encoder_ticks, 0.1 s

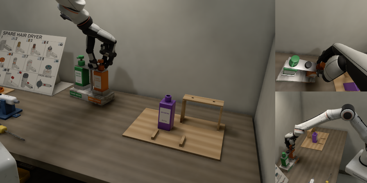R joints -31 34 89 -50 38 56, 710 317 999, 0 1 -100, 100 -10 0, 22, tips 19 44 176, 35 85 178, 9 89 178, -14 61 80, -31 59 72. Torso joints 583. Base. Camera 61 -552 1306, 67 65 -37, 71 -71 4
1700,2430,3056,1483,2480,2686,22,19,44,176,35,85,178,9,89,178,-14,61,80,-31,59,72,583,0,0,2048

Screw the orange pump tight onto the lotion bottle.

1687,2441,3036,1441,2541,2741,7,26,59,172,33,77,175,9,81,175,-14,61,79,-30,59,72,583,0,0,2048
